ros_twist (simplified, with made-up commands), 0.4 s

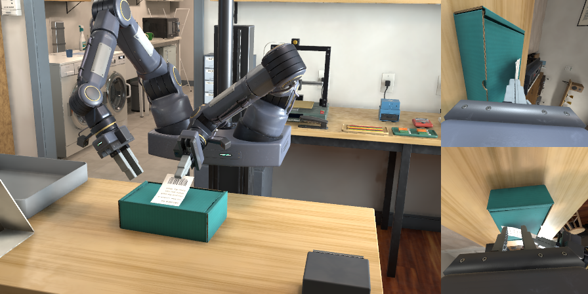R 537 -92 134, 2 58 -81, -100 5 0, 28. L 483 12 118, 88 -4 -48, 48 -2 88, 0. Base. Camera 1635 426 549, -93 -25 -28, -26 97 1

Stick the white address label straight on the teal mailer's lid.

right_twist: {linear: {x: 0.011, y: 0.190, z: -0.047}, angular: {x: 0.00, y: 0.00, z: 0.00}}
right_gripper: {position: 0.028}
left_twist: {linear: {x: -0.008, y: 0.001, z: -0.045}, angular: {x: 0.00, y: 0.15, z: 0.00}}
left_gripper: {position: 0.000}
cmd_vel: {linear: {x: 0.000, y: 0.000}, angular: {z: 0.000}}
